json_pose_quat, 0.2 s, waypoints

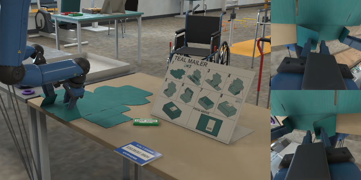R 312 -79 66, 0 49 -87, 0 -87 -49, 30. L 313 84 66, -1 -49 -87, -1 -87 49, 30. Base. Camera -512 -1417 639, 64 70 -31, 74 -68 0
{"right": {"position": [0.312, -0.079, 0.066], "rotation": [0.255, -0.967, 0.001, 0.002], "gripper": 0.030}, "left": {"position": [0.313, 0.084, 0.066], "rotation": [0.255, 0.967, -0.005, -0.001], "gripper": 0.030}, "base": [0.000, 0.000, 0.000]}

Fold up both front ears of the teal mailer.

{"right": {"position": [0.313, -0.066, 0.042], "rotation": [0.258, -0.966, 0.001, -0.001]}, "left": {"position": [0.313, 0.072, 0.042], "rotation": [0.257, 0.966, -0.004, -0.001]}}
